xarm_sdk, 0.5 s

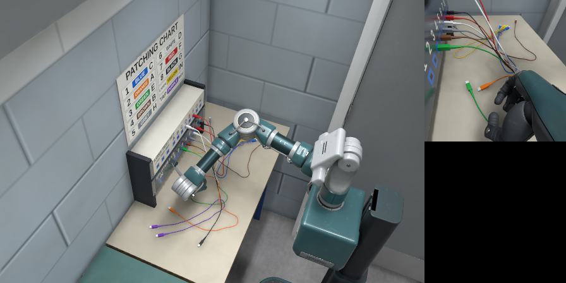R 575 -119 62, 46 -22 -86, -50 -87 -4, 5, tips 17 32 107, 18 62 108, 6 43 74, -9 40 66, -21 39 59. Base. Camera 145 774 1345, 25 -65 -72, -92 -39 4
arm.set_servo_cartesian([575.3, -118.5, 62.1, -177.1, -30.5, -31.2])
arm.set_gripper_position(47)
arm.move_thumb(17.3, 32.2, 106.7)
arm.move_index(17.8, 61.9, 108.3)
arm.move_middle(6.5, 43.1, 73.9)
arm.move_ring(-9.4, 40.0, 65.8)
arm.move_little(-21.0, 38.9, 59.2)
base.move(0.0, 0.0, 0.0)

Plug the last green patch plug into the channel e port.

arm.set_servo_cartesian([573.4, -120.7, 32.5, -175.9, -30.3, -33.9])
arm.set_gripper_position(51)
arm.move_thumb(17.3, 32.1, 106.7)
arm.move_index(17.8, 61.7, 108.2)
arm.move_middle(6.5, 43.2, 74.2)
arm.move_ring(-9.5, 40.1, 65.9)
arm.move_little(-21.6, 39.5, 58.7)
base.move(-0.2, 0.1, 0.0)
